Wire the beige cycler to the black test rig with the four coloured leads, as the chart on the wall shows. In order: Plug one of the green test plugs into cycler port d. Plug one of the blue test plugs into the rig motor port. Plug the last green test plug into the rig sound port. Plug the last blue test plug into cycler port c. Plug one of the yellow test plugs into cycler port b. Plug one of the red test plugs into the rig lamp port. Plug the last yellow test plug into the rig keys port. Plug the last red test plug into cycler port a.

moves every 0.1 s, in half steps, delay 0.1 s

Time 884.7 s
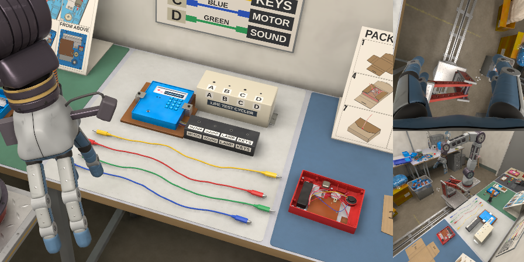C542 R471637359526594477504476403126t518426647i518574647m482574647r482426647e382567432

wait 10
R500502500t500504500i500496500m500496500r500504500
R500504500t500507500i500493500m500493500r500507500
Rt500510500i500490500m500490500r500510500
Rt500510500i500490500m500490500r500510500
Rt500509500i500490500m500490500r500510500
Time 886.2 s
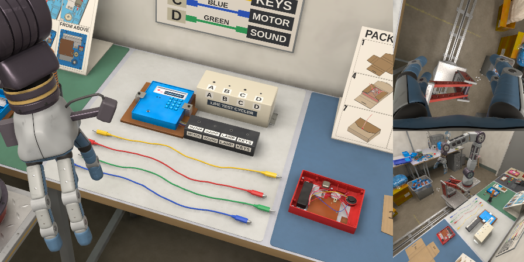C542 R471638359526594477504476403117t518433647i518566647m482566647r482434647e382567432

Rt500506500i500490500m500490500r500510500
Rt500505500i500489500m500489500r500511500
Rt500505500i500489500m500489500r500511500
Rt500507499i500489498m500489498r500511498
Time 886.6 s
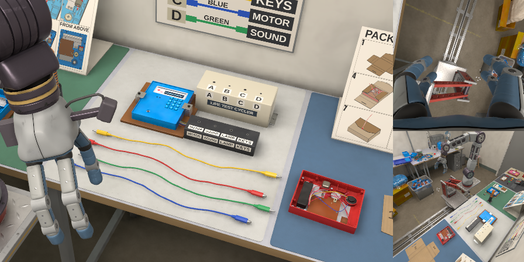C542 R471638359526594477504476403094t518443647i518554647m482554647r482446647e382567432

Rt500508500i500489494m500489494r500511494
Rt500508500i500489489m500489489r500511489 B500499503
Rt500508497i500490486m500490486r500510486 B500496511
Rt500509493i500490489m500490489r500510489 B500490523
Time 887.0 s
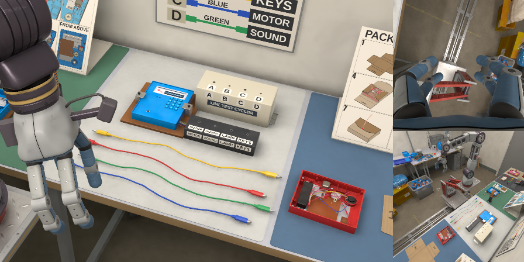C542 R471638359526594478504476403070t518452647i518539641m482539641r482461641e382567432

Rt500509490i500490494m500490494r500510494 B500485537
Rt500509488i500490498m500490498r500510498 B499480548
Rt500509491i500490500m500490500r500511500 B498476558
Rt500509494i500495500m500495500r500505500 B498472566
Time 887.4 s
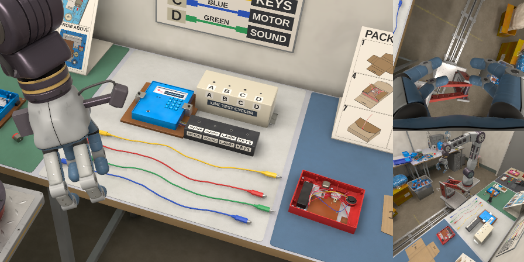C542 R475638366528594480514476404046t518465636i518526631m482526631r482474631e379567430

Rt500508498i500495500m500495500r500505500 B496469573
Rt500508499 B493468578
Rt500506500r500502500 B492467580
Rt500505500 B490468580
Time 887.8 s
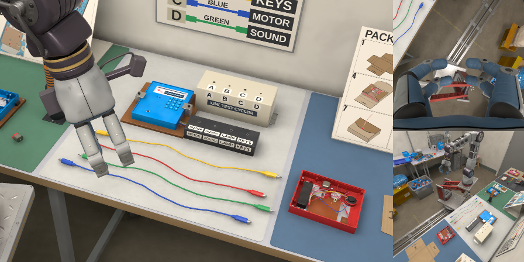C542 R482638381531594486533476409028t518475631i518519631m482519631r482481631e375567424

Rt500502500 B488469578
Rt500502499i500495498m500495498r500505498 B487472573
Rt500501500i500500501m500500501r500501500 B487475567
Rt500502500i500501500m500501500r500499500 B488479559
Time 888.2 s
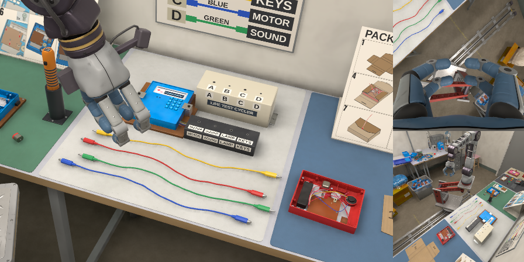C542 R484638396533594493553475419022t518480631i518518630m482518630r482482630e370567414

B489483549
B491488538
B494492525
B497496513
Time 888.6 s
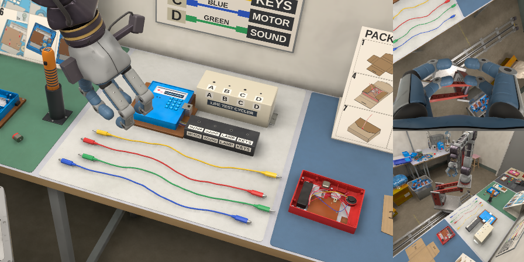C542 R484638404534594498564476427021t518482631i518518630m482518630r482482630e368567405

hold
hold
hold
hold
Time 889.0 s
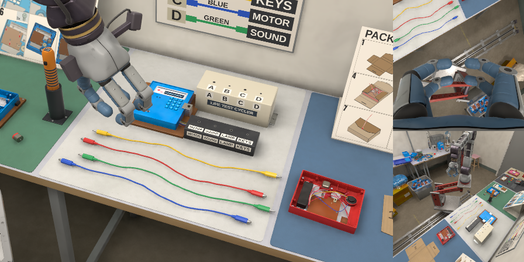C542 R483638406534594499566476429021t518482631i518519630m482519630r482481630e368567404

R499526528505508503500
R498554557510516506500
R496572575514522508500
R495572577515524509500
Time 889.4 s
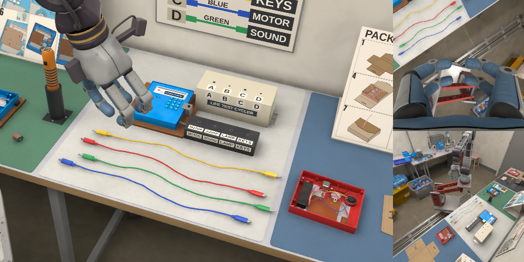C542 R483647415531595502559482421021t518482631i518519630m482519630r482481630e372566402

R493574580515526509500
R489576580514526511500
R484574579513526513500
R483574578512528512500
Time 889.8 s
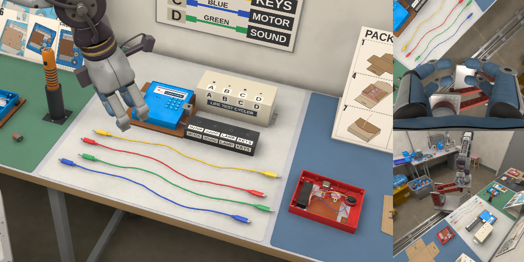C542 R481661430525597505546493412021t518482631i518519630m482519630r482481630e380565402

R478574578510528511500
R475574579509528512500
R472574577509528512500
R469576575507528511500
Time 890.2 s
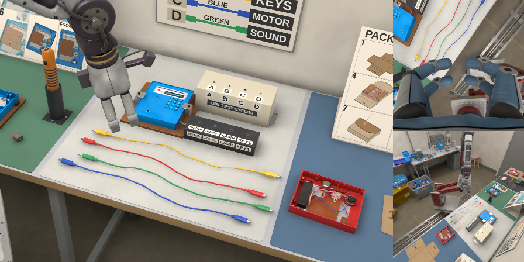C542 R477676447518598507527502404021t518482631i518519630m482519630r482481630e392565406

R468578567504530512500
R469584563503532514500
R470588557502534513500
R469590551499536513500
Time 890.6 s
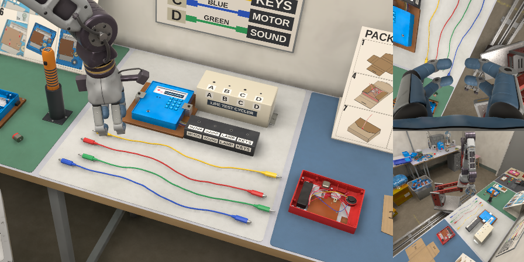C542 R470694461511599506505506400021t518482631i518519630m482519630r482481630e405566415

R469592547497536512500
R470590545498536511500
R473582540498532508500
R477570533498528508500
